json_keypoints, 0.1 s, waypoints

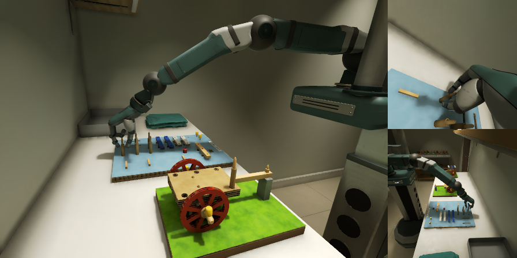R 314 726 64, -1 -1 -100, 36 93 -1, 8, tips 15 30 125, 15 64 126, 7 43 74. Base. Camera -350 731 326, 88 -36 -30, -36 -93 5
{"arm": {"points": [314.6, 726.5, 183.8, 308.6, 712.7, 63.9, 318.6, 739.0, 63.7], "thumb": [15.2, 30.3, 124.8], "index": [15.1, 63.7, 125.7], "middle": [6.5, 43.1, 73.9]}, "base": [0.0, 0.0, 0.000]}

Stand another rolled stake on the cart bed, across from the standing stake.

{"arm": {"points": [313.2, 725.7, 183.2, 308.6, 712.3, 63.2, 318.4, 738.6, 63.2], "thumb": [15.4, 28.9, 124.7], "index": [14.8, 63.9, 125.8], "middle": [6.5, 43.2, 74.1]}, "base": [0.1, 0.0, 0.000]}
